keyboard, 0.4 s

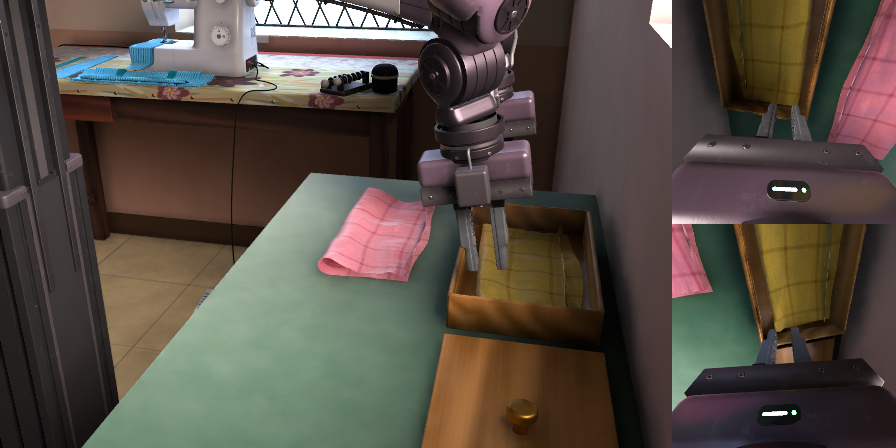R 159 352 702, 18 98 -4, 95 -19 -25, 20. L 214 352 909, 18 98 -5, -95 19 24, 20. Base. Camera 428, 0 41 91, 100 1 0

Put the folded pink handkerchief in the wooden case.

R> a57 f2 w46 i1 j4 z7 L> a57 f2 w42 i1 e1 j3 z9
